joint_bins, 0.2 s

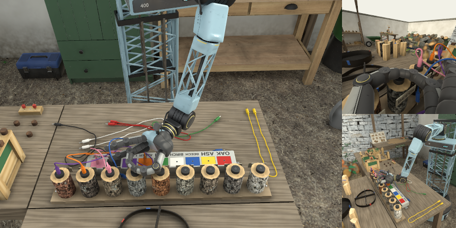R joints -13 80 -20 97 61 -65 96, 812 -255 939, 60 -79 -11, -79 -61 0, 0, tips 0 -9 158, 30 114 165, 0 7 161, -30 113 166. Torso joints 718. Camera 1418 -291 1751, -70 19 -69, 28 96 -1

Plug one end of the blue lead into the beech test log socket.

128 130 128 127 128 127 128 0 128 128 128 128 124 130 128 128 128 128 124 130 128
